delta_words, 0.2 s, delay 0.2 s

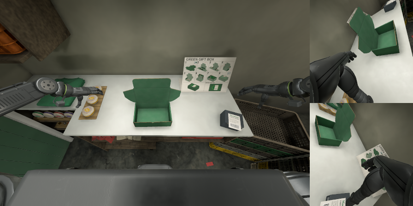R 477 424 313, 0 100 0, -60 0 80, 81, tips 13 -10 103, 18 89 104, 4 89 105, -10 90 103, -23 85 87. L -368 479 349, -1 100 0, -75 0 -66, 81, tips 13 31 89, 18 -110 90, 3 -111 91, -10 -111 88, -26 -105 70. Base. Head 0 55. Camera 1563, 0 82 57, 100 1 0

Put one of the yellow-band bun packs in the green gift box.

R left 7 up 2 away 3 tipaway 0 close 1t500500500i499500500m500501500l499502499 L left 6 down 3 away 3 tipaway 0t500500500i500500500m500500500r500500500l500499499 B531577498
